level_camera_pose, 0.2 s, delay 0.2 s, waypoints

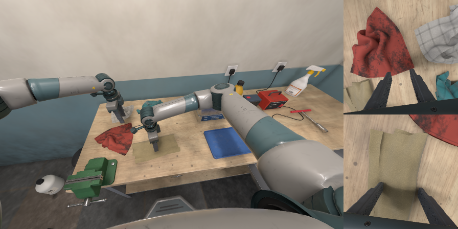R -107 656 347, 0 100 1, -30 -1 95, 89. L -312 561 468, 1 100 0, -15 0 99, 46. Base. Head -8 48. Camera 1581, 0 75 66, 100 0 0
R473664337500600501470499595089 L422640367501600500485500599046 B500500500 E500500

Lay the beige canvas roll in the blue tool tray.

R473666337501600500471501596089 L422640367500600500485500599046
